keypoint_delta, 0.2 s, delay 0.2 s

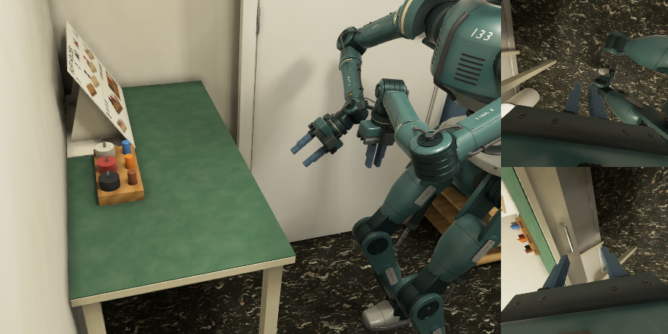R 184 815 1288, -73 65 -23, 61 76 20, 59. L 360 736 1146, -4 100 -1, 95 4 30, 16. Base. Camera 1583, 2 55 83, 100 -4 0

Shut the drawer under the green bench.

done
